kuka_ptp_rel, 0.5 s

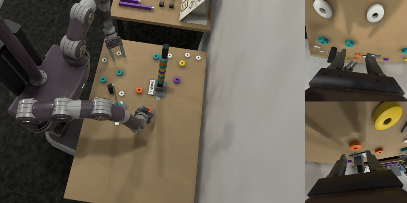R joints -24 78 -2 78 -95 -40 39, 489 160 56, 0 70 -71, -100 0 0, 60. L joints 89 52 22 109 -127 -43 -6, 184 398 80, 53 -46 -71, 67 74 3, 60. Torso joints 682. Base. Camera 682 -371 1568, -12 36 -93, 92 40 4

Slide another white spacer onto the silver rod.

R: PTP_REL {A1 0.04, A2 0.06, A3 -0.02, A4 -0.06, A5 -0.06, A6 -0.04, A7 0.05}
L: PTP_REL {A1 10.29, A2 7.68, A3 -4.55, A4 -9.87, A5 -4.15, A6 -5.02, A7 9.90}
